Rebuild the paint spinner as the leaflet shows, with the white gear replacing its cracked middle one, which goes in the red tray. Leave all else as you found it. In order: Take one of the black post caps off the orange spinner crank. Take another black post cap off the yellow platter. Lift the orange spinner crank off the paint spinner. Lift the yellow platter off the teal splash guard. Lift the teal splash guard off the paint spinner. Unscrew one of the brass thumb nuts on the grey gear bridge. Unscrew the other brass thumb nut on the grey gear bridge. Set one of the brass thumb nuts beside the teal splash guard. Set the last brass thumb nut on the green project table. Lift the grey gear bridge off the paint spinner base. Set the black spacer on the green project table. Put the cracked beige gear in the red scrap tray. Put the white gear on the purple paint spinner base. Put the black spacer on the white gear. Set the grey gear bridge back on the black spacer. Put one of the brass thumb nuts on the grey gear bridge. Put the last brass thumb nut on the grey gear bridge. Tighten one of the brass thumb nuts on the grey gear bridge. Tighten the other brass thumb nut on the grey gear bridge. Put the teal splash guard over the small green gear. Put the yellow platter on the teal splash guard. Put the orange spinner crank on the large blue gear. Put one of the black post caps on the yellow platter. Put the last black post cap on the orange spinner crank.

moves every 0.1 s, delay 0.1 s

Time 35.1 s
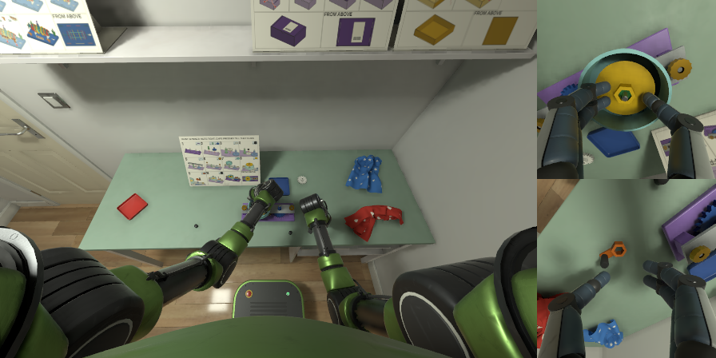C557 R556722340500596530416484552045t500468646i512530647m488531647e554652249 L487723358500600500413500550043t500531646i512470647m488471647e461646277 E500557

hold
Li500505500
Lt500494500i500505500m500506500
Lt500494500i500505500m500506500
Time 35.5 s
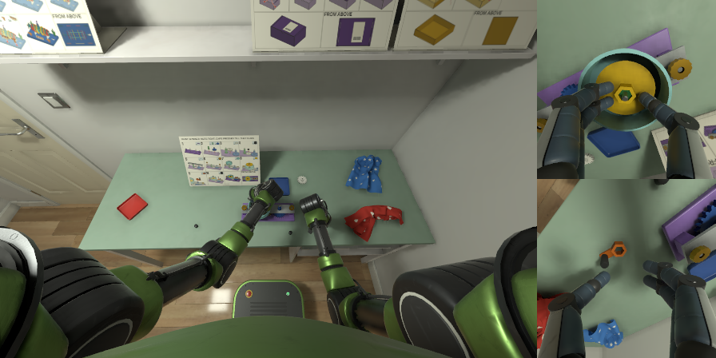C557 R556722340500596530416484552045t500468646i512530647m488531647e554652249 L487723358500600500413500550033t500525646i512475647m488475647e461646277 E500557

Lt500494500i500505500m500506500
Lt500494500i500505500m500506500
Lt500499500i500505500m500506500
Li500501500m500506500
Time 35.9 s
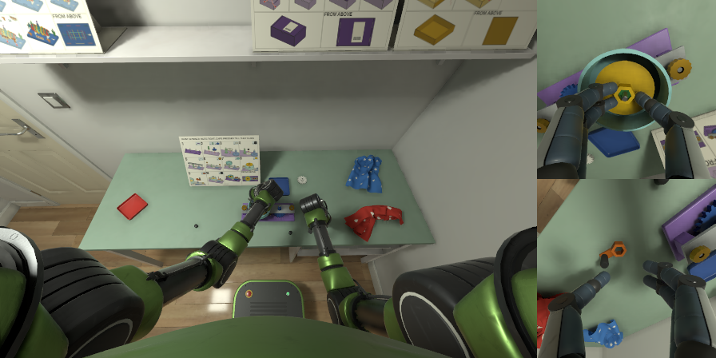C557 R556722341500596530416484552045t500468646i512530647m488531647e554652249 L487723358500600500413500550022t500520646i512480647m488481647e461646277 E500557

Lt500496498i500502499m500502499
Lt500491497i500504498m500503498
Lt500487495i500507497m500506497
R499499499500511503500 L500496499t500489497i500507498
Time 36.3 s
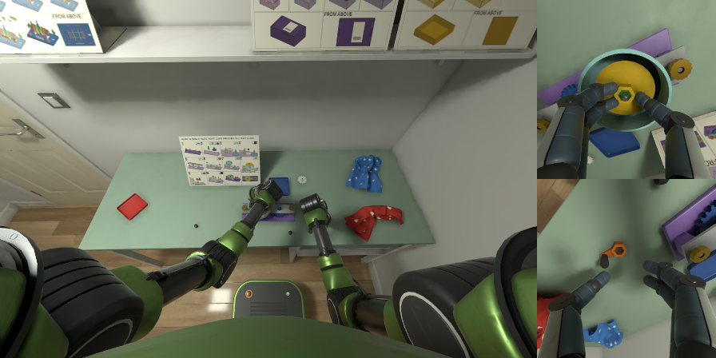C557 R556722340500596530416484552045t500468646i512530647m488531647e554652249 L487724358500600500413500550020t500519645i512480646m488483647e461646277 E500557

R499499499500531509500 L500489499t500492497i500506498m500505498
R500499499500550515500 L500482499t500493498
R500499500500561519500 L500479499
R500499499500565521500 L496478497500501500500i500507498
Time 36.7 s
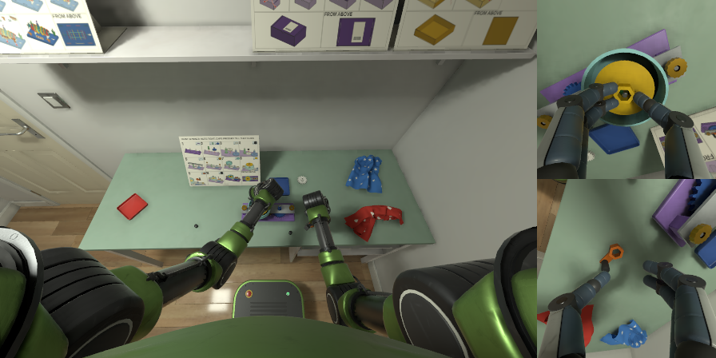C557 R556722341501595530441476577045t500468646i512530647m488531647e554652252 L487720358500600500413500550019t500518645i512480646m488483646e461646276 E500557

R500499499500566521500 L491477493500503500500
R500499499500567521500 L478481485500507500500
R500499498499567521500 L462488474500512500500
R500499498500567521500 L448497466500516500500
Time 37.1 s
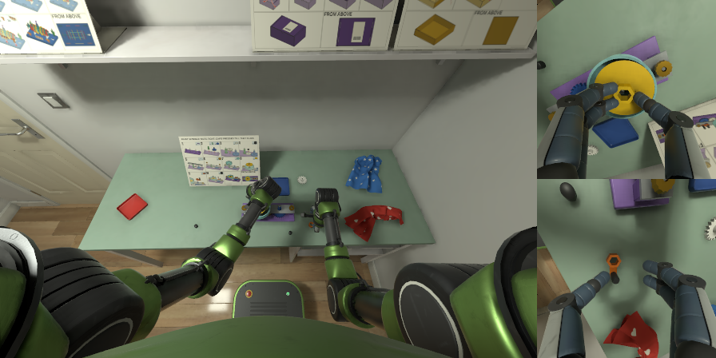C557 R556723341501595530513470594045t500468646i512530647m488531647e554651255 L483714356500600500416500554019t500518645i512480646m488483646e458647272 E500557

R500499498500567521500 L441505461500519500500
R499499498500567521500 L442517461500518500500
R499499499500567522500 L447532464500517500500
R500499498500567522500 L453544468501515500500
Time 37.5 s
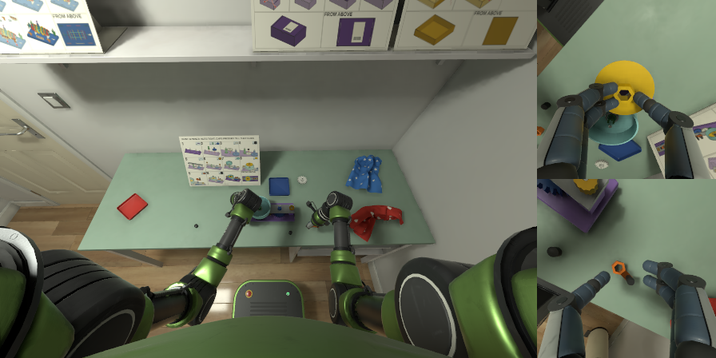C557 R556722341501595530579481559045t500468646i512530647m488531647e555652252 L466716345500600500428500569019t500518645i512480646m488483646e447651255 E500557

R500499499501567522500 L457552470501514500500
R500499499501556518500 L465545476501511500500t500492498i500508498m500506499
R500500498501536512500 L478529484t500491497i500509498m500507498
L490514491500504500500t500490496i500509497m500508497
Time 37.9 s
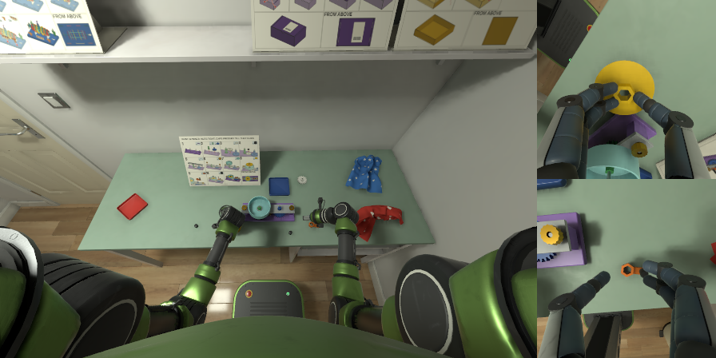C557 R556722341501596529600501495045t500468646i512530647m488531647e553652243 L453731336500600500439500579019t500518645i512480646m488483646e443652243 E500557

R500500499 Lt500492497i500508498m500507498
L499501498500501501500t500493498i500507498m500505498
hold
R500499499500500500500
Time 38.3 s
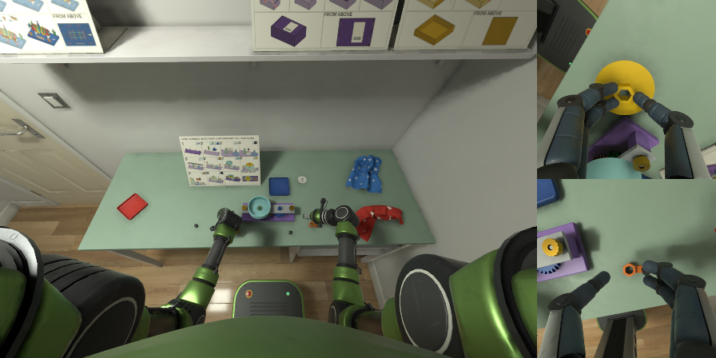C557 R556722341500596530599504485045t500468646i512530647m488531647e552651240 L451733335500600500440500580019t500518645i512480647m488483646e442651241 E500557

hold
hold
hold
L500508500500500501500
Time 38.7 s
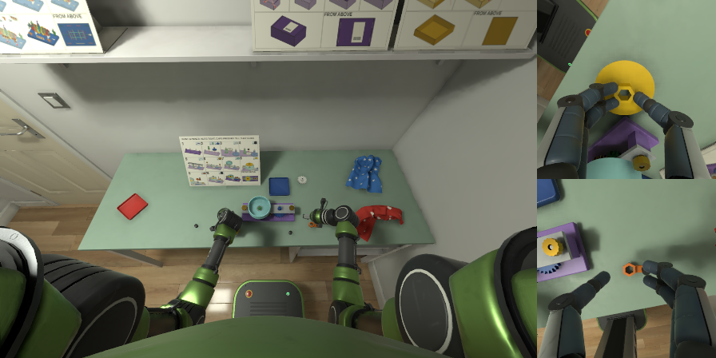C557 R556722341500596529599504485045t500468646i512530647m488531647e552651240 L451733335500600500440500580019t500518645i512480647m488483646e442651241 E500557

L500515500500500502500
L501517500
L501514500
hold
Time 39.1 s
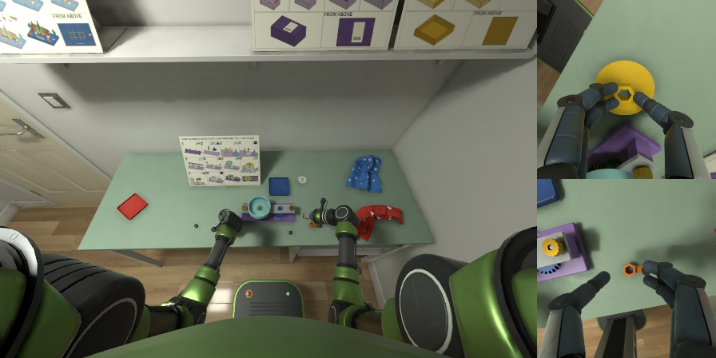C557 R556722341500596529599504485045t500468646i512530647m488531647e552651240 L451738335498600500440499580019t500518645i512480647m488483646e443651242 E500557

hold
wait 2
L500500499t500495498i500505498m500503499
Lt500498500i500502500m500501500
Lt500501500i500499500m500499500
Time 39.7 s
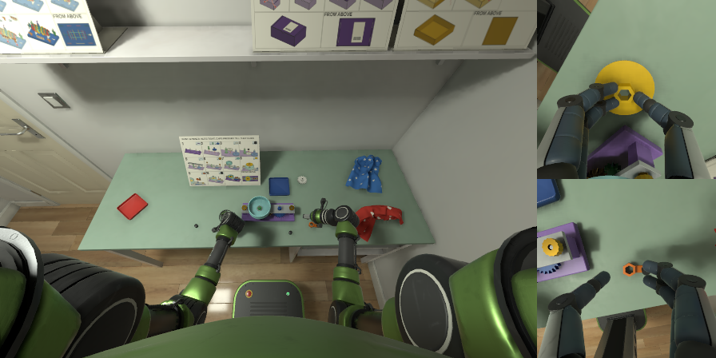C557 R556722341500596529599504485045t500468646i512530647m488531647e552651240 L451739335498600500440499580019t500518645i512480646m488483646e443652243 E500557

Lt500502500i500498500m500498500
Lt500503500i500496500m500496500
Lt500504500i500495500m500495500
Lt500512500i500489500m500488500
Lt500513500i500488500m500487500
Lt500508500i500489500m500487500
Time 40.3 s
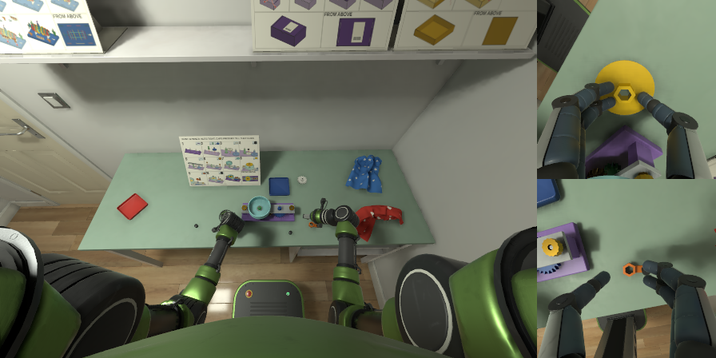C557 R556722341500596529599504485045t500468646i512530647m488531647e552651240 L451739335498600500440499580035t500526646i512473647m488476646e443652243 E500557

Lt500502500i500492500m500491500
R500500499500504501500 L500498499m500494500
R500500499500521506500 L499486499500500499500
R499500499500537511500 L499474499500500498500i500502500m500501501
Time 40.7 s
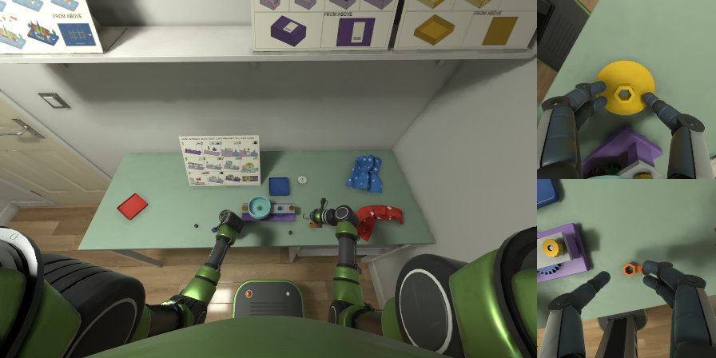C557 R556722341500596529598505483045t500468646i512530647m488531647e552651240 L451739335498600500440499580050t500531646i512464646m488465646e443652243 E500557

R499499498501535511500 L499474499i500506500m500505501
R499498498501523507500 Li500507500
hold
Lm500502500
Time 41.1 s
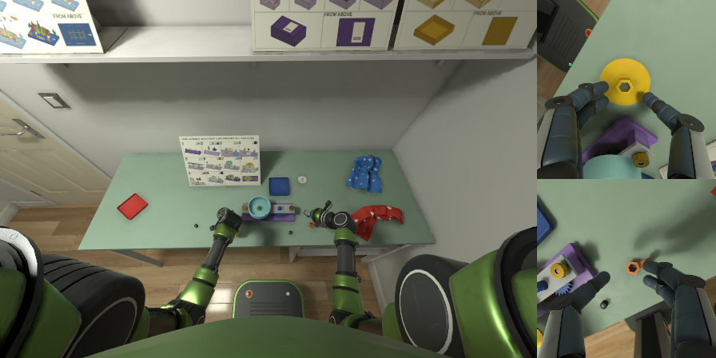C557 R556722341500596529587514452045t500468646i512530647m488531647e551651235 L451732335500600500440500580045t500531646i512469647m488469647e442651241 E500557

hold
hold
R500500499500521506500 L505479502t500504500i500496500m500496500
R500499499499538512500 L511459506t500512500i500488500m500488500
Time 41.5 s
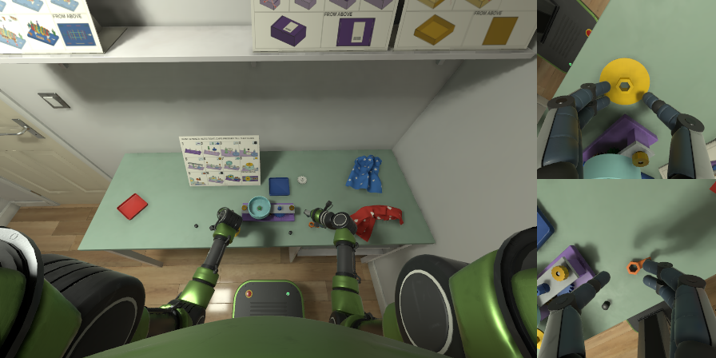C557 R556722341501596529585515450045t500468646i512530647m488531647e551651234 L451732335500600500440500580044t500531646i512470647m488470647e442651241 E500557

R500499499495537511500 L522450513t500520500i500479500m500480500
R500498501491523507500 L533455519500501500500t500526500i500474500m500474500
R500499502486510502500 L544469527t500528500i500472500m500472500
R500500502483504501500 L552482533t500526499i500478500m500474499
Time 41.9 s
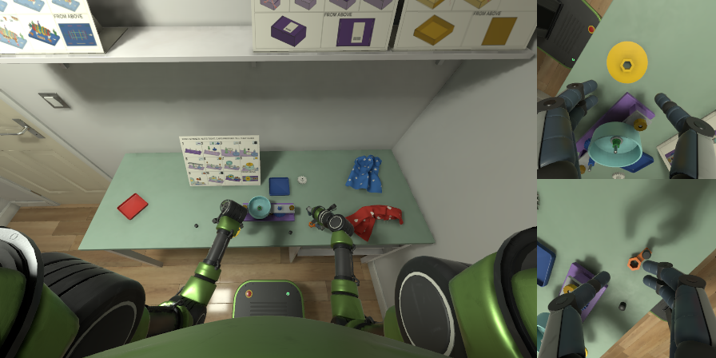C557 R556722341500597523561518423045t500468646i512530647m488531647e551650232 L459718340500600500441500581088t500553646i512448647m488448648e443652243 E500557

R500499502482501500500 L556492536500501500500i500482499
R501499501483501500500 L558497536500502499500m500491499
R501498500488500500500 L557500535
R500498499493500500500 L553501531
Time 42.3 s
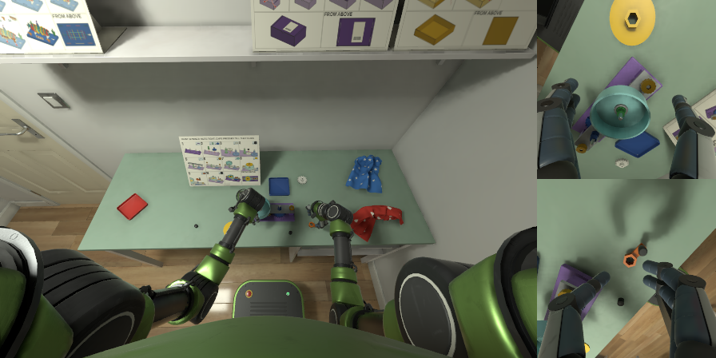C557 R556723341500600504560504420045t500468646i512530647m488531647e553651239 L476715351499600500442500581126t500575645i512426646m488426647e448651257 E500557

L538501522
hold
hold
hold
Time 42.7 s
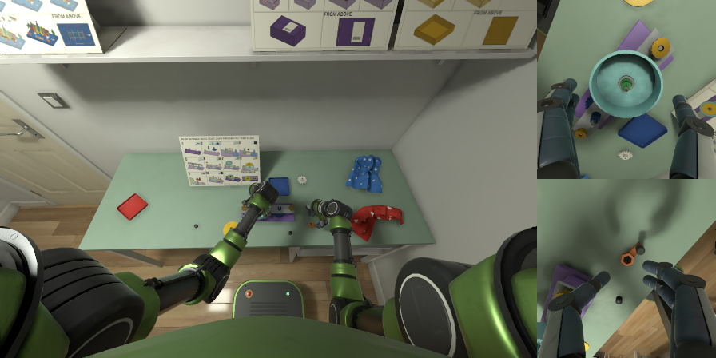C557 R556722341500600500560500420045t500468646i512530647m488531647e553651242 L487716358500600500442500582126t500575645i512426646m488426647e455649268 E500557

hold
hold
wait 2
R500500499
R499500499
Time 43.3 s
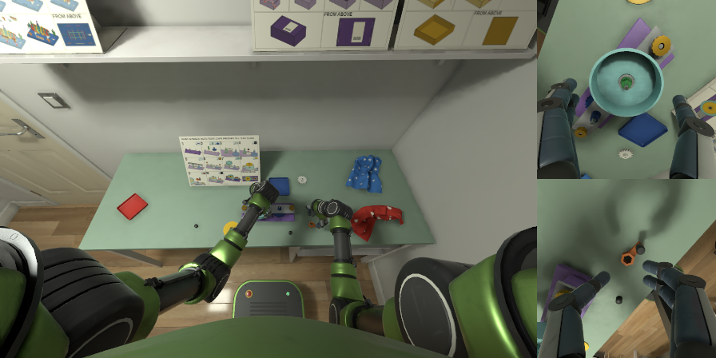C557 R556722341500600500560500420045t500468646i512530647m488531647e553651242 L488716358500600500442500582126t500575645i512426646m488426647e456649269 E500557

hold
hold
L499511499
L499521499
L499526499
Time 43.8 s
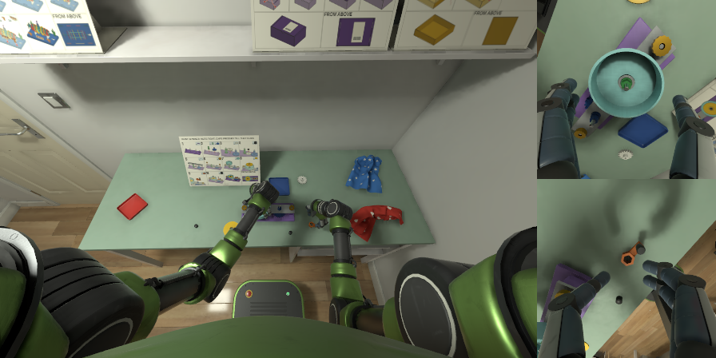C557 R556722341500600500560500420045t500468646i512530647m488531647e553651242 L488717358500600500443500582126t500575645i512426646m488426647e456649269 E500557

L500522499
L500514499
hold
hold
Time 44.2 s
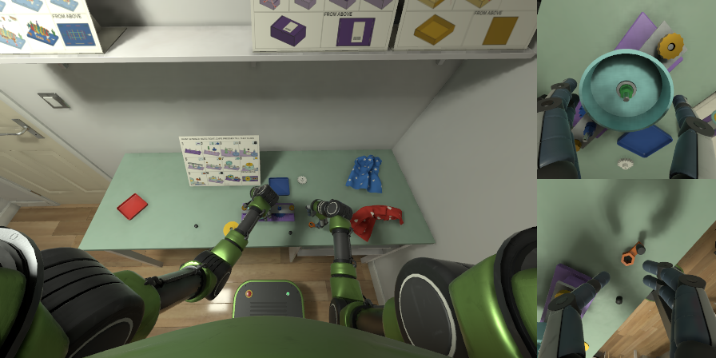C557 R556722341500600500560500420045t500468646i512530647m488531647e553651242 L488724358500600500442500582126t500575645i512426646m488426647e456648270 E500557

hold
L499500499
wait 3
Lt500494500i500506500m500505500
L500499499
Lt500494500i500505500
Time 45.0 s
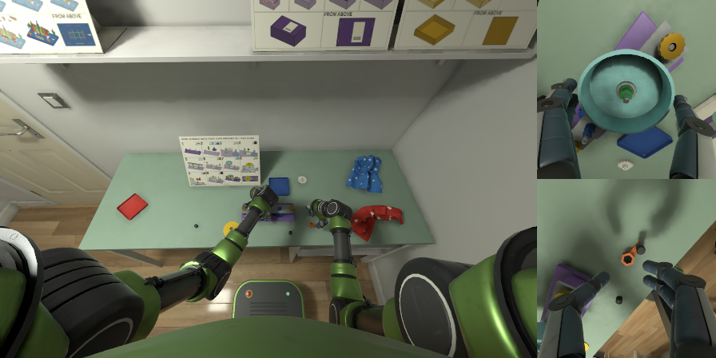C557 R556722341500600500560500420045t500468646i512530647m488531647e553651242 L488724358500600500443500582126t500574645i512427646m488427647e456648270 E500557

Lt500495500i500505500m500504500
Lt500494500i500505500m500504500
Lt500495500i500505500m500504500
Lt500495500i500505500m500504500
Lt500501500i500500501m500504499
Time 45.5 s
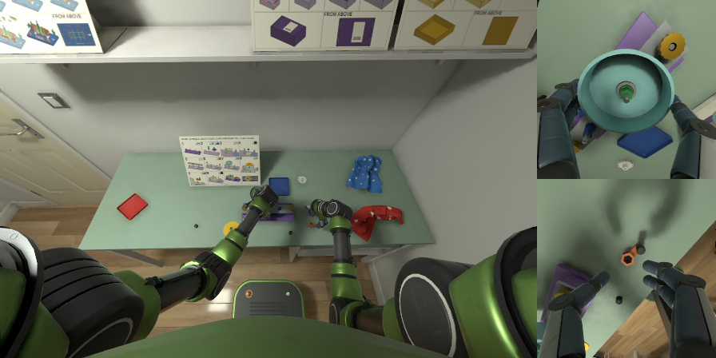C557 R556722341500600500560500420045t500468646i512530647m488531647e553651242 L488724358500600500442500582111t500564645i512436646m488436647e456648270 E500557

Lm500501499
Lt500495501i500504501m500501500
Lt500489502i500507501m500503502
Lt500487502i500509501m500506502
L499496499m500507502
L500491499i500510501
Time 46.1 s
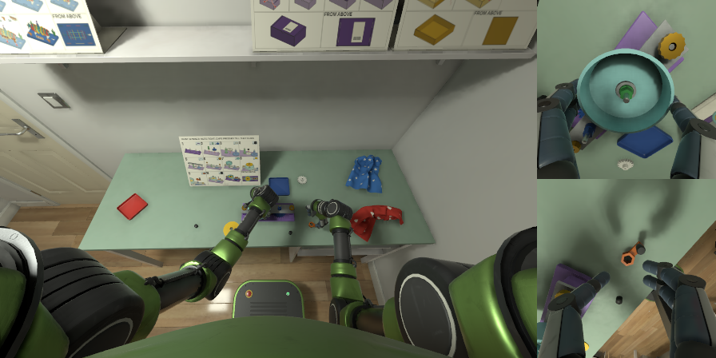C557 R556722341500600500560500420045t500468646i512530647m488531647e553651242 L488724358500600500442500582110t500563645i512436647m488436647e456648270 E500557

L499482499
L499471499
L489467500
L473471502
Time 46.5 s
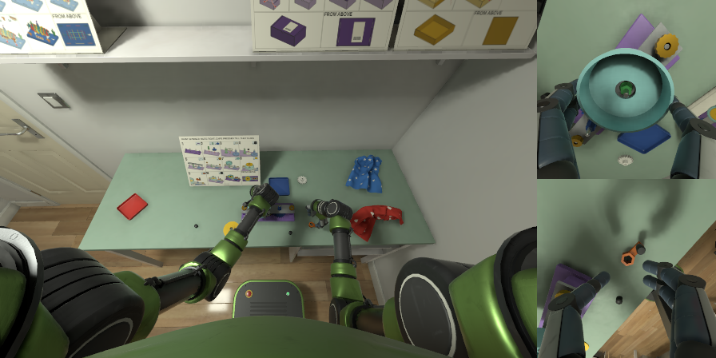C557 R556722341500600500560500420045t500468646i512530647m488531647e553651242 L488720358500600500442500582109t500562645i512436646m488436647e456648269 E500557

L456481504
L444492506
L437501506500499501500
L434506507
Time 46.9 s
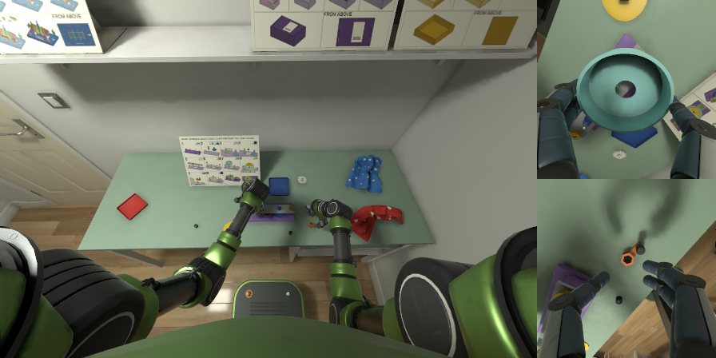C557 R556722341500600500560500420045t500468646i512530647m488531647e553651242 L477713359500600500442500582109t500562645i512436646m488436647e452650266 E500557

L433510506
L434512506500499500500
L437519506
L442529505
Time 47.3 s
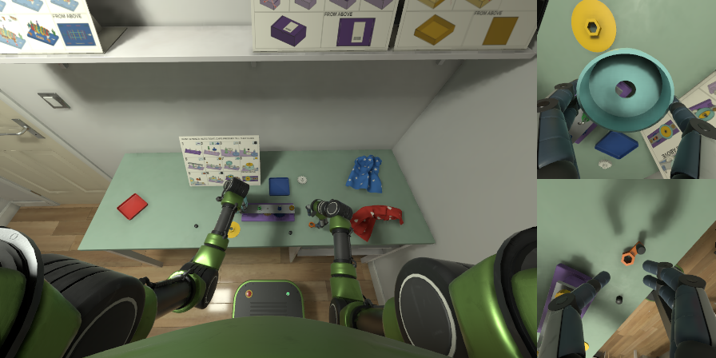C557 R556722341500600500560500420045t500468646i512530647m488531647e554651242 L456716362500600500442500581109t500562645i512436646m488436647e448650264 E500557

L447538505501499501500
L450543504501498501500
L459537503
L474524502
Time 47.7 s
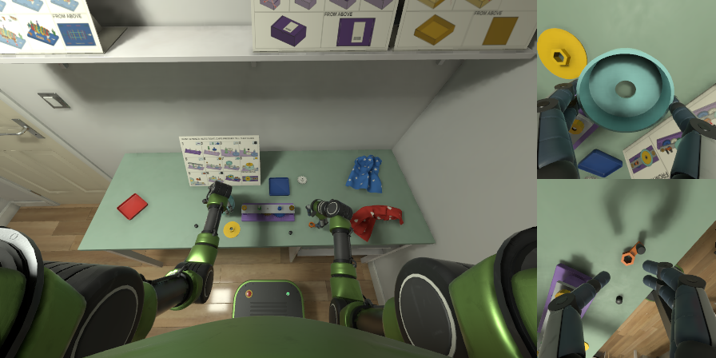C557 R556722341500600500560500420045t500468646i512530647m488531647e554651242 L438726364500600499441501581109t500562645i512436646m488436647e445650266 E500557

L488511500
hold
hold
hold
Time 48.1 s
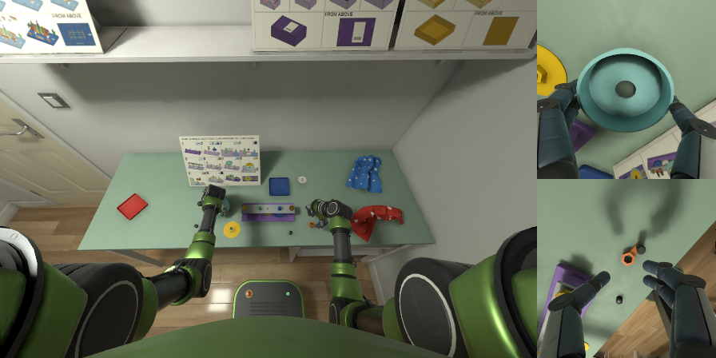C557 R556722341500600500560500420045t500468646i512530647m488531647e554651242 L432733364500600500440500580109t500562645i512436646m488436647e444650268 E500557

hold
hold
L500507500501500498500
L499513500501500497500
L499516500t500491501i500511502
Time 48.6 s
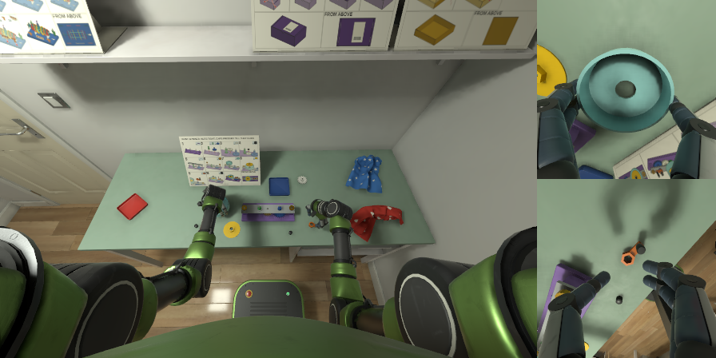C557 R556722341500600500560500420045t500468646i512530647m488531647e554651242 L432733365500600500440500580109t500562645i512436646m488436647e444649268 E500557

L499513500
hold
hold
hold
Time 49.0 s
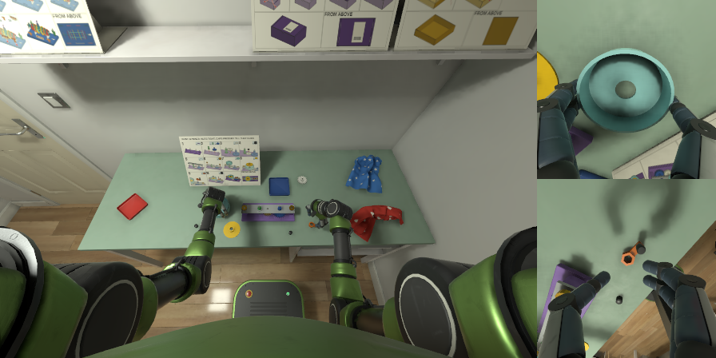C557 R556722341500600500560500420045t500468646i512530647m488531647e554651242 L431738365502600501440501580109t500562645i512436646m488436647e443649270 E500557

hold
L501500499t500493501i500508502m500505501
Lt500498501i500503501m500502501
Lt500501500i500499500m500499500
L500499499t500502500i500498500m500498500
Lt500503500i500497500m500497500
Lt500504500i500496500m500495500
Lt500511500i500492500m500493500
